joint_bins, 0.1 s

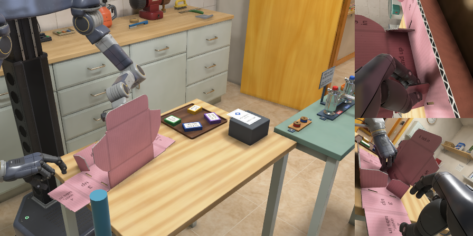R joints 65 47 -51 57 107 -88 -89, 514 -327 85, 26 53 -81, 37 72 59, 57, tips 15 11 125, 23 83 126, 6 83 125, -10 40 66, -21 39 60. L joints 22 39 -75 87 11 -49 -21, 565 -15 29, 62 22 -75, -35 94 -1, 0, tips 14 -36 124, 24 -49 125, 6 -46 123, -10 -43 56, -22 -42 51. Torso joints 559. Base. Camera 1305 -756 741, -53 70 -48, 79 61 1

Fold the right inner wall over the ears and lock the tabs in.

128 128 128 128 128 128 128 151 128 128 128 128 128 128 128 128 128 128 128 128 128 128 128 128 128 128 128 128 128 128 2 128 128 128 128 128 128 128 128 128 128 128 128 128 128 128 128 128 128 128
